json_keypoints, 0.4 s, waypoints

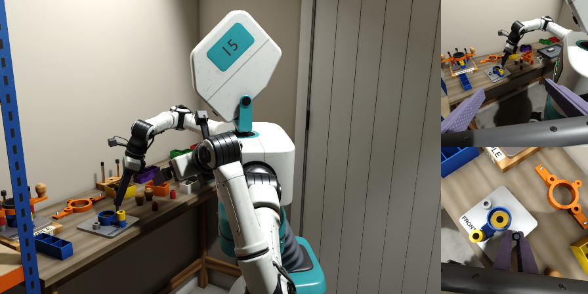R 471 -164 907, 36 7 -93, 18 -98 0, 11. L 235 232 1148, 32 -83 -46, -89 -43 16, 128. Base. Camera 199 1270 1515, -5 -96 -28, -100 5 0
{"right": {"points": [428.2, -172.4, 1018.7, 468.6, -149.3, 907.0, 474.0, -179.6, 907.0]}, "left": {"points": [196.9, 331.7, 1203.4, 169.1, 200.3, 1160.4, 300.6, 263.8, 1136.2]}, "base": [0.0, 0.0, 0.000]}

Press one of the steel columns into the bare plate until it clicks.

{"right": {"points": [430.3, -173.0, 1008.4, 470.3, -154.6, 896.3, 473.9, -174.4, 896.2]}, "left": {"points": [198.8, 331.6, 1203.0, 170.9, 200.3, 1159.9, 302.4, 263.8, 1135.5]}, "base": [0.1, 0.0, 0.000]}
